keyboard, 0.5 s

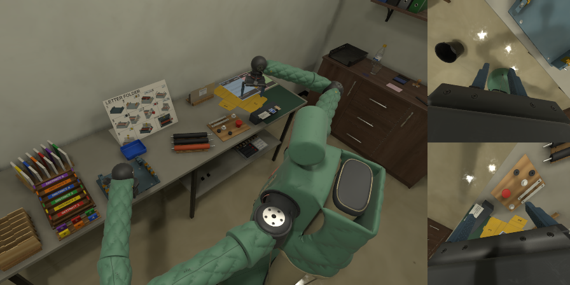R 320 943 1323, 0 100 0, -100 0 -7, 110. L -285 1085 631, 0 100 0, 35 0 94, 41. Base. Camera 2052, 7 72 69, 100 -9 0

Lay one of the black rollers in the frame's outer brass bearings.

R> w1 L> d38 f6 w109 q6
